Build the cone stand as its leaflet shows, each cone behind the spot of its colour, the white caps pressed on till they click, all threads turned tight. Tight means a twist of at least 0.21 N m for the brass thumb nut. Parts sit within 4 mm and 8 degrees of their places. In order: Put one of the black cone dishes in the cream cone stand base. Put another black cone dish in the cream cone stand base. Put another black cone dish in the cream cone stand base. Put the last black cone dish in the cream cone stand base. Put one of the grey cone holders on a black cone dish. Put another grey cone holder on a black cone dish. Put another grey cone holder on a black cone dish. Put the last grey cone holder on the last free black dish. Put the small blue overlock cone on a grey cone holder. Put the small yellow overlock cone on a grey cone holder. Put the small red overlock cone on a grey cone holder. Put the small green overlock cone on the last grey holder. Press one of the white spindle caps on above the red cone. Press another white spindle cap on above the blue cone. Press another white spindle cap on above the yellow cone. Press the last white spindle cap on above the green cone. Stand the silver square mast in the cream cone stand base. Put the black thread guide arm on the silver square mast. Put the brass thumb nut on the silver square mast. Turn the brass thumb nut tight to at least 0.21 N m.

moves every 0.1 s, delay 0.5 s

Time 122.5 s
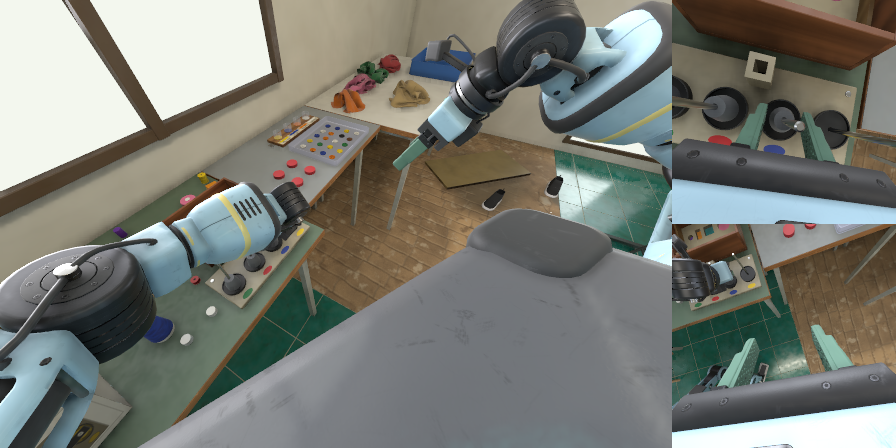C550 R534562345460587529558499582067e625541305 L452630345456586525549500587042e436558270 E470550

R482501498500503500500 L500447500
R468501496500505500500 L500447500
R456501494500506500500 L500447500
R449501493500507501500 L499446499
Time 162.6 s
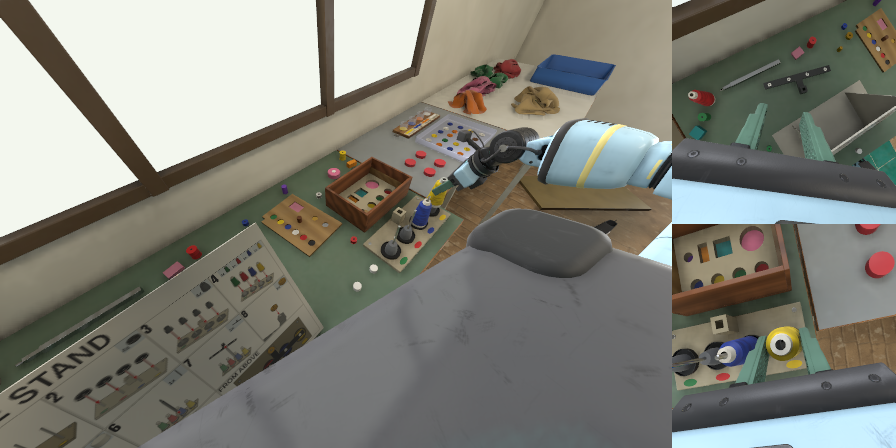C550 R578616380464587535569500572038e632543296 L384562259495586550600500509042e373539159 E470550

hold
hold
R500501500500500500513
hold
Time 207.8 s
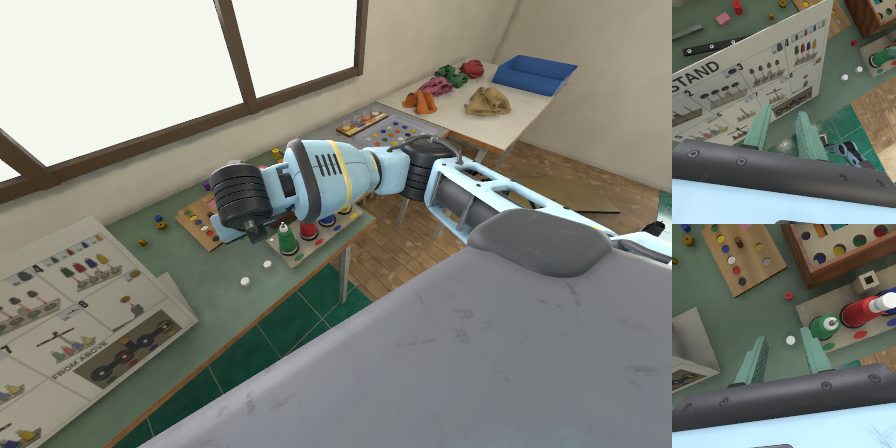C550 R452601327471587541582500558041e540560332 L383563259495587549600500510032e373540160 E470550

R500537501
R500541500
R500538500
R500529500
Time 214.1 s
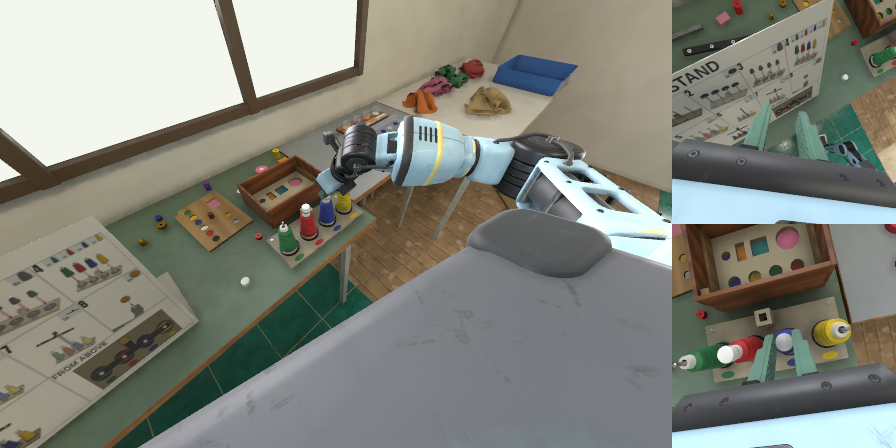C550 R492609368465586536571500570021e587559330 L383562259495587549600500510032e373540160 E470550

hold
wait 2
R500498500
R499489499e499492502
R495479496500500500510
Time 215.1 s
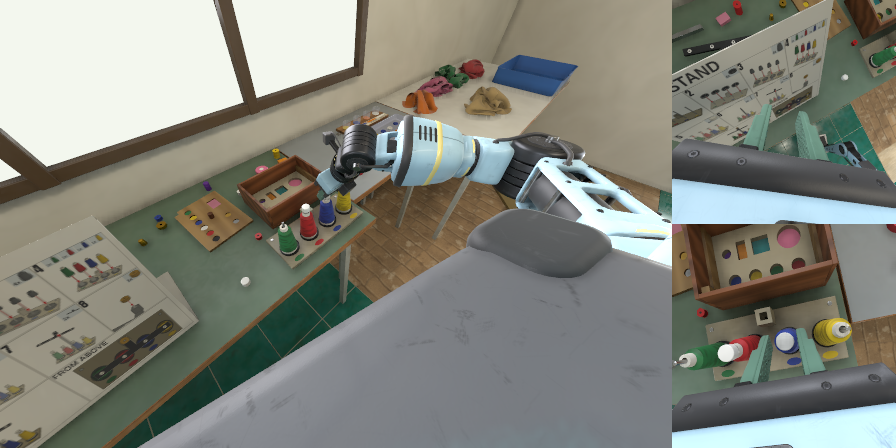C550 R491609368465587535570500571032e587559330 L383562259495587549600500510032e373540160 E470550

R462500462e463503506
R463501462e461502504
R462500462e458503502
R462501462e456505500
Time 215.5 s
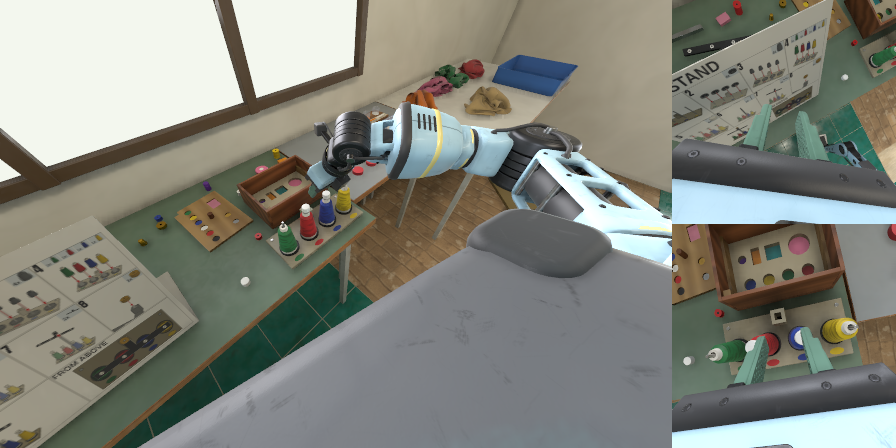C550 R486600361464587535570500571042e582556332 L383562259495587549600500510032e373540160 E470550

R462500462e455504497
R463501462e455502495
R463503463500500501500
R464508464
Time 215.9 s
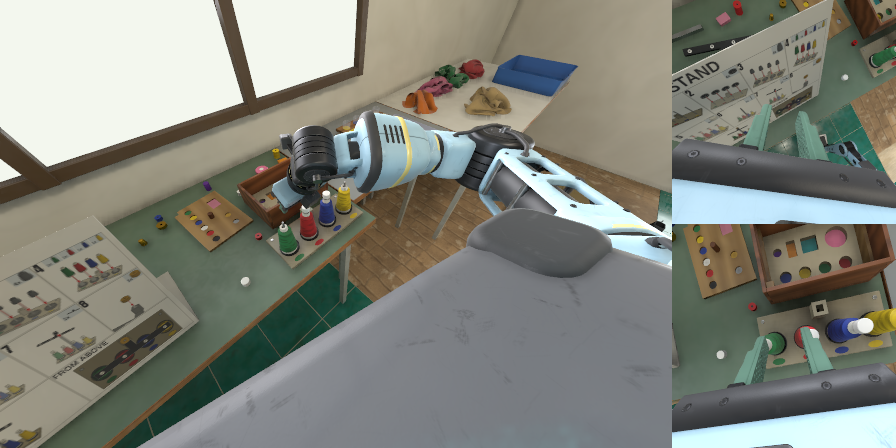C550 R470600345465587535570500571042e566558335 L383563259495587549600500510032e373540160 E470550

R469520469
R476535476
R487545486
R495547494
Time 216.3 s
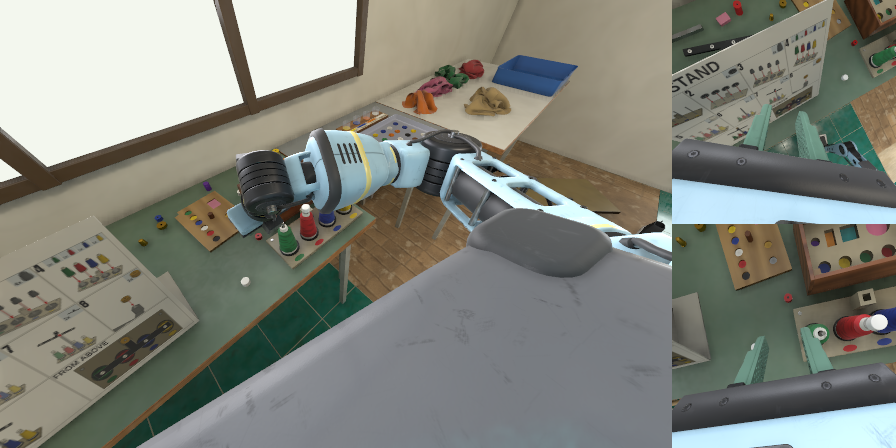C550 R453600329465587535570499571042e546559334 L383563259495587549600500510032e373540160 E470550

R500539499
R501527500
R500514500
R500505500
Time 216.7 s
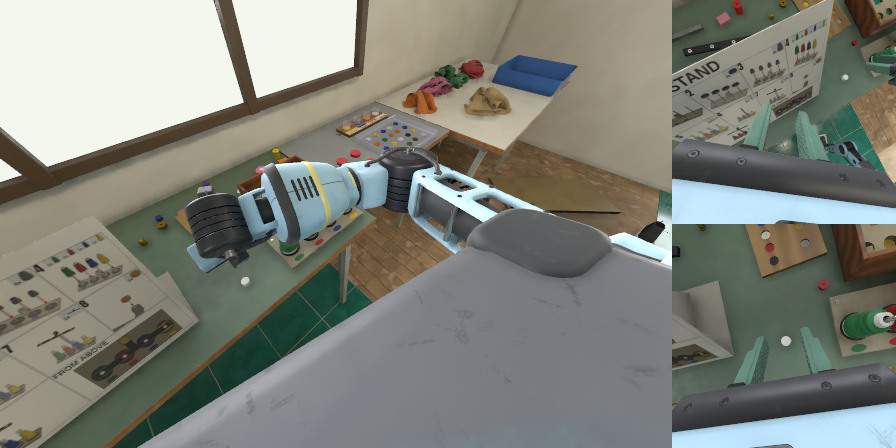C550 R440609315465587535570500571042e530565328 L383563259495587549600500510032e373540160 E470550

hold
hold
R500506501
R500513502
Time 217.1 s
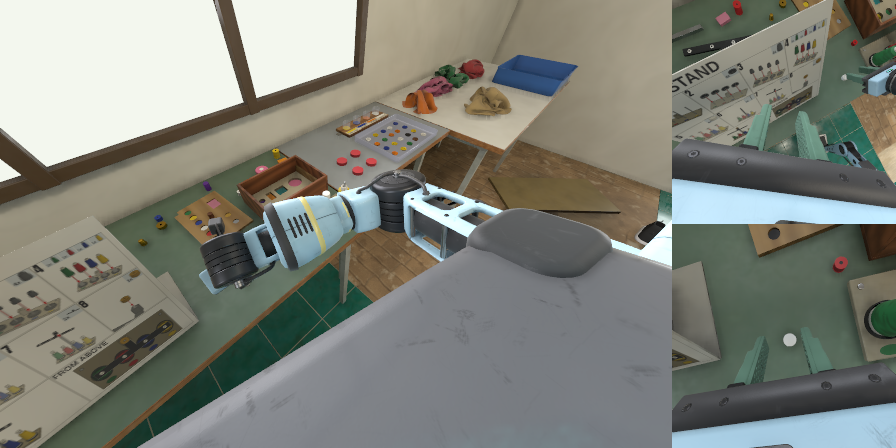C550 R439625313464586535570500571042e530574324 L383563259495587549600500510032e373540160 E470550

R500520502e500506498
R500523502
R500519502
R501514501500500500460
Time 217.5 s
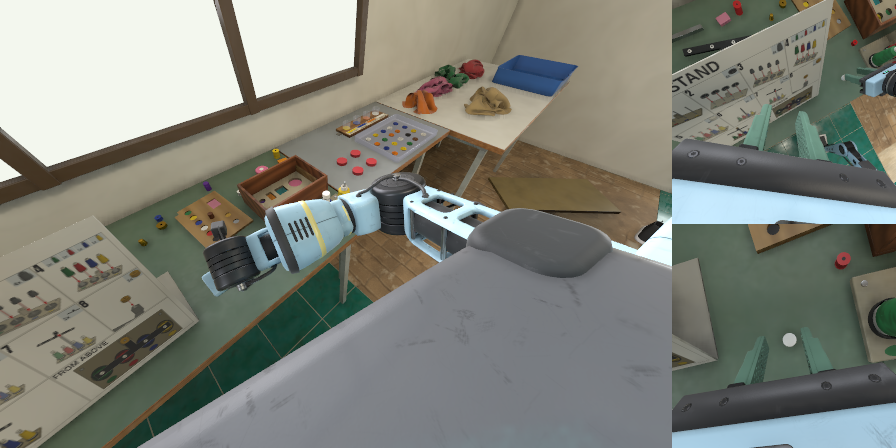C550 R439627313464586535570500571042e530574324 L383563259495587549600500510032e373540160 E470550

R500508500499500500460
R500504500500500500462
R500501500
hold
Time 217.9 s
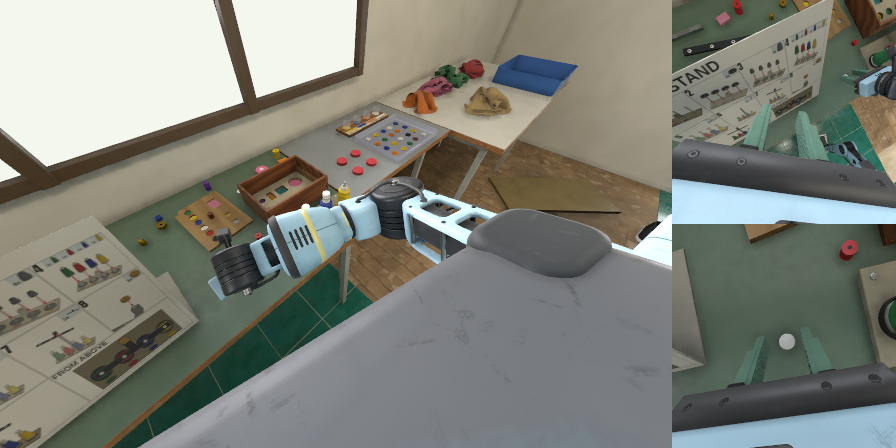C550 R439634314464586535570500571042e530577323 L383562259495587549600500510032e373540160 E470550

hold
hold
hold
R500489500
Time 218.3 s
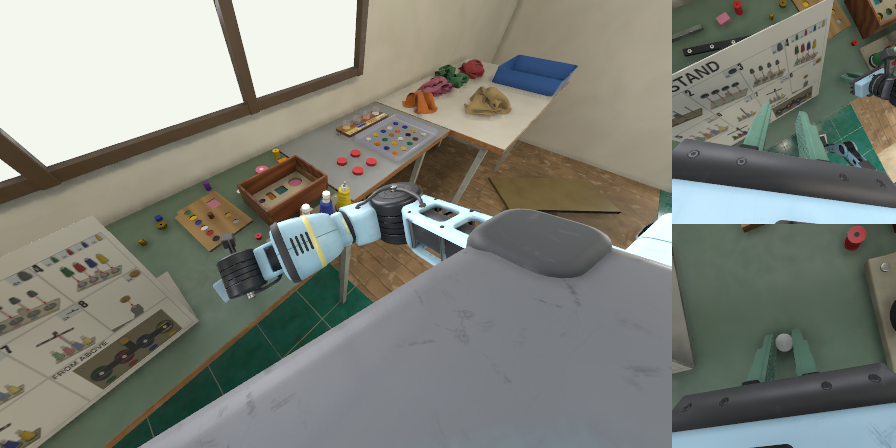C550 R439638315464587535570500571021e530579322 L383562259495587549600500510032e373540160 E470550

R500475500
R500459501
R500451500
R500446501e497471510
R503447504e500470510
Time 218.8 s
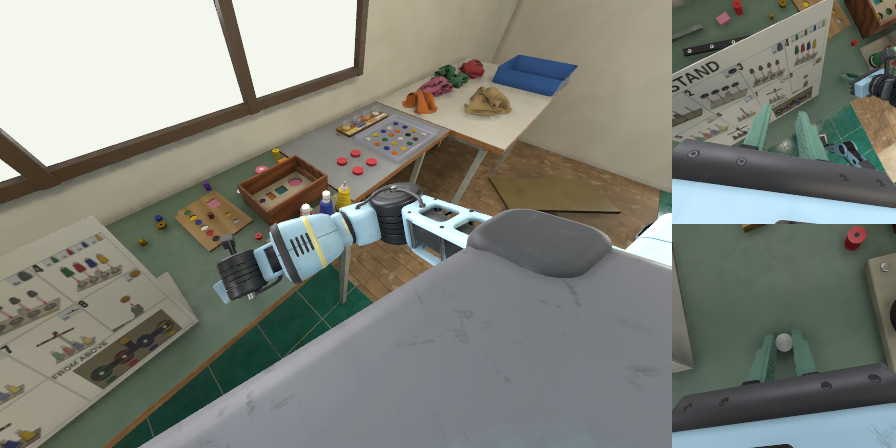C550 R439638314464587535570500571021e531579322 L383562259495587549600500510032e373540160 E470550

R512452513e511473512
R523462522
R531477531
R536490536
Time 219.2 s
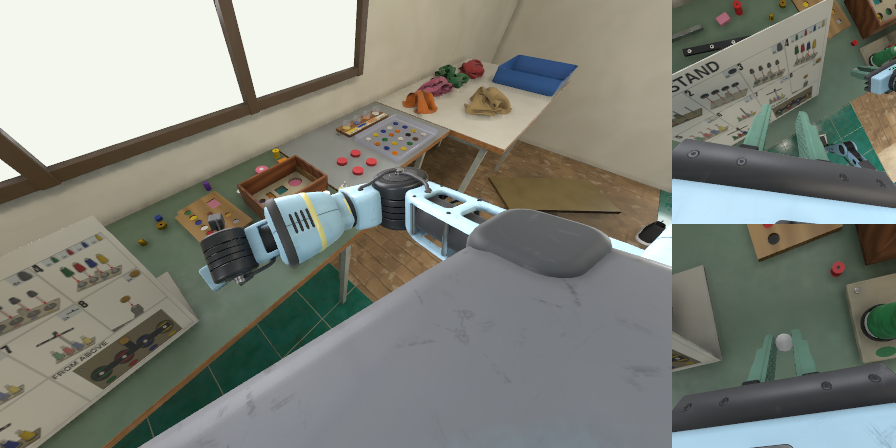C550 R439620314464586535570500571021e530572325 L383562259495587549600500510032e373540160 E470550

R538498538
R539499539
R539500539500500499500
R539500539e545493500
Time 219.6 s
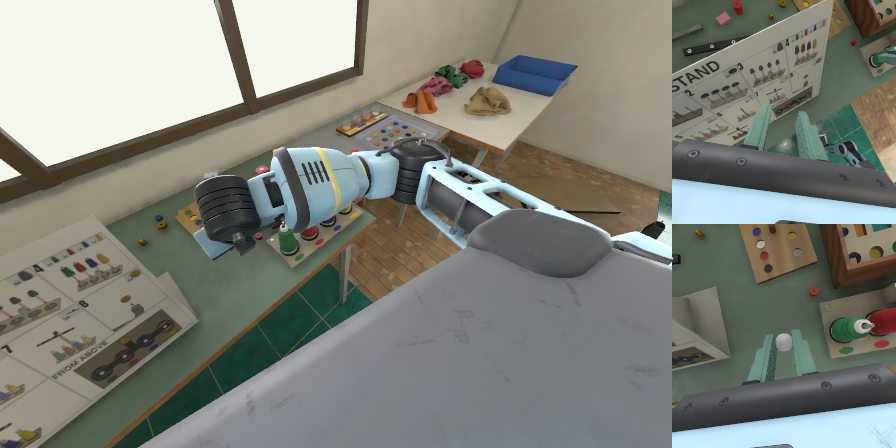C550 R446601322464586535570500571021e535561331 L383563259495587549600500510032e373540160 E470550

R539501538e543493498
R538500538e541494496
R539501538
R539499539
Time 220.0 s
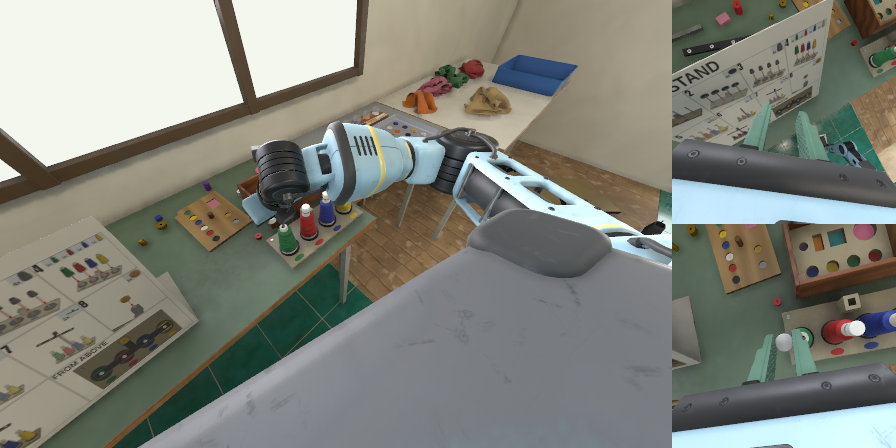C550 R462599338464587535570500571021e555559335 L383562259495587549600500510032e373540160 E470550

R539500538
R538500538
R536500536
R533501533
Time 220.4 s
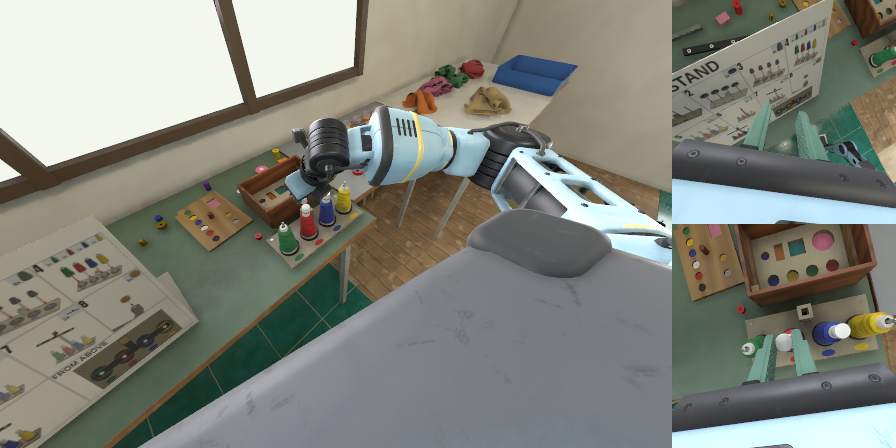C550 R479599355464587535570500571021e574556334 L383563259495587549600500510032e373540160 E470550

R523507523
R512512512
R504508505
R501502501e499496501
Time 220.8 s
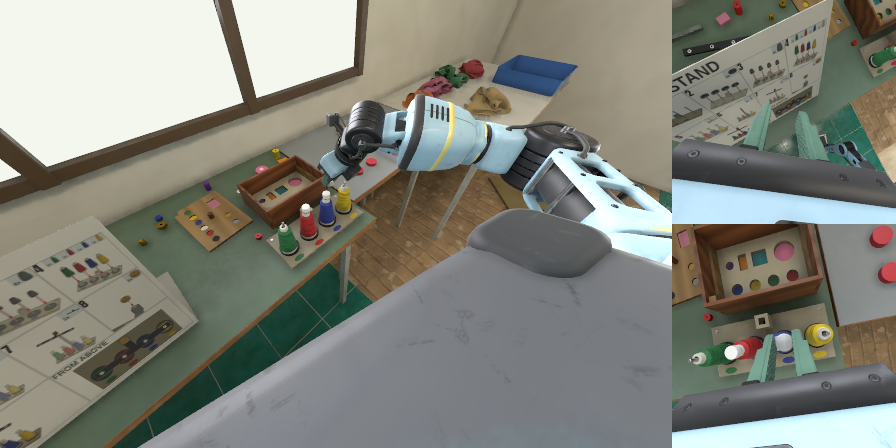C550 R496599372464587535570500571021e589555330 L383562259495587549600500510032e373540160 E470550

hold
hold
R500506500
R501509501
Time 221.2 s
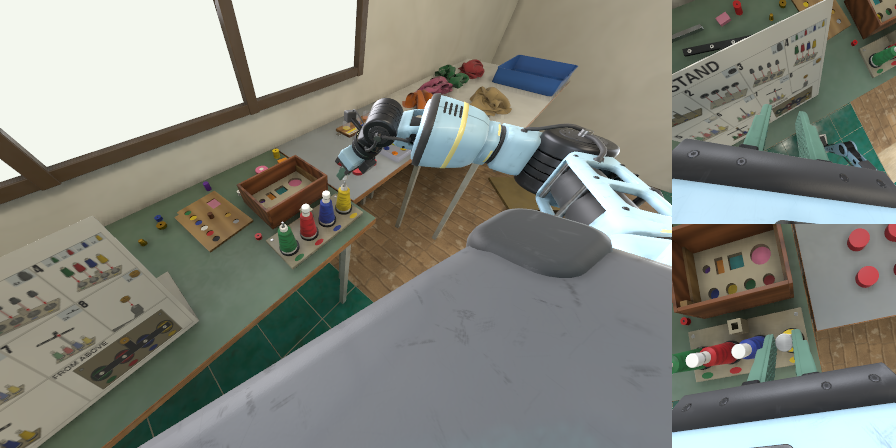C550 R504603381464587535570500571021e594555328 L383562259495587549600500510032e373540160 E470550

R501509501
R501506500
R500505500
R500506500
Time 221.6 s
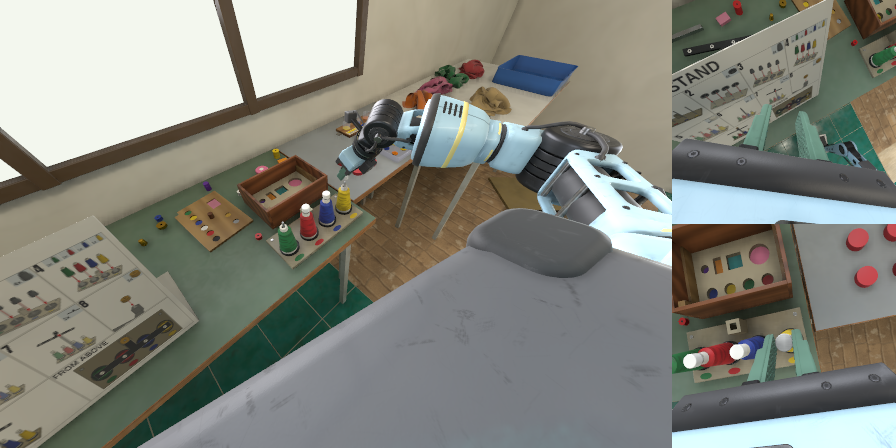C550 R504603381464586535570500571021e594554328 L383563259495587549600500510032e373540160 E470550

R499507500
R500508500
R500508500
R500509500
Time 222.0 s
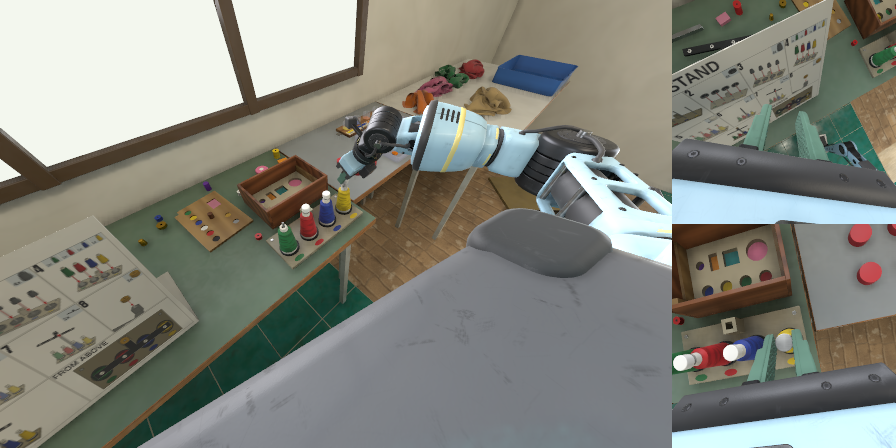C550 R505606381464587535570500571021e594555328 L383563259495587549600500510032e373540160 E470550

R500509500499500499500
hold
R500505499
R500502499
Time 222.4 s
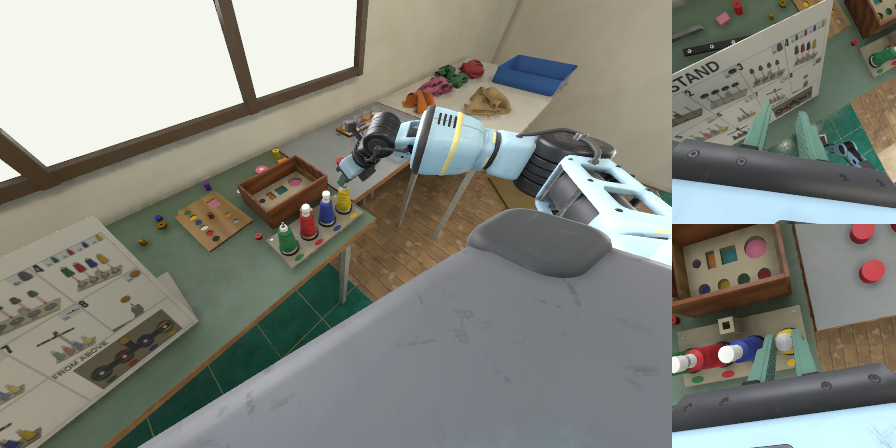C550 R505609382464586536570500571021e594557328 L383563259495587549600500510032e373540160 E470550

R500499500
R499497500
R499496500
hold
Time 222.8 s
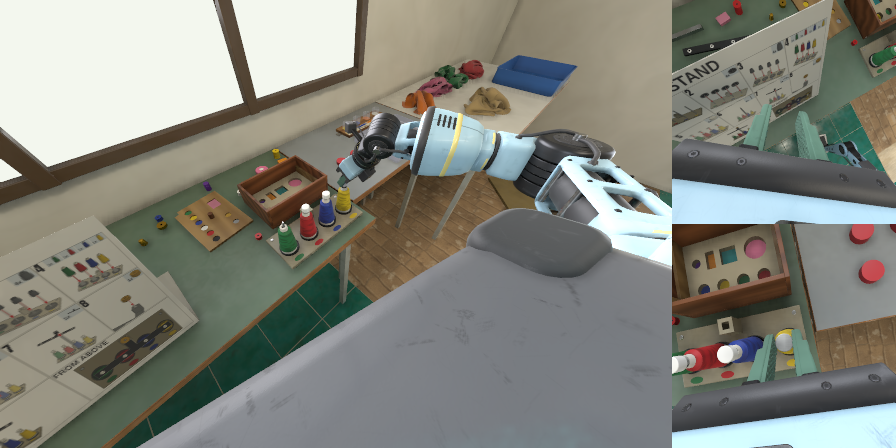C550 R505609382464586536570500571021e594557328 L383563259495587549600500510032e373540160 E470550

hold
R499498500
R499500500500500501511
hold
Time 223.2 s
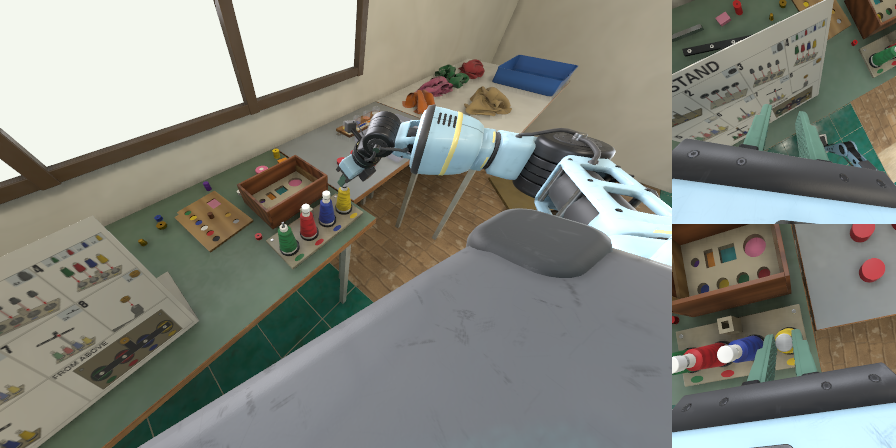C550 R505609381465587535570500571021e594557328 L383563259495587549600500510032e373540160 E470550

R500501499
hold
R501500500 L498500499500500500510
R502490499 L489500495500498500500
R503478497500499500500 L478501489500495500500
R508467489500498500500 L465501483500492500500
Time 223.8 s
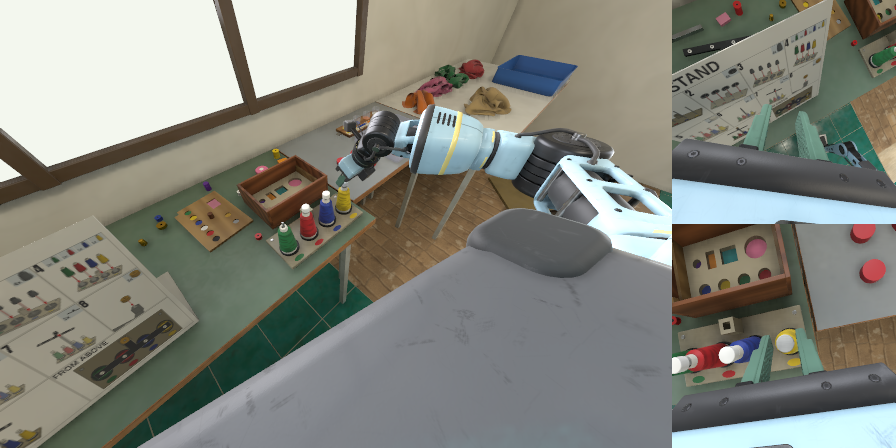C550 R504609382464587535570500571032e594557328 L383562259495587549600500510032e373540160 E470550

R514461480500497499500 L455501479500490500500
R521462474500497499500 L451501477500489500500
R524466469500496500500 L450502476500488500500
R525467467500496500500 L450502476500488500500
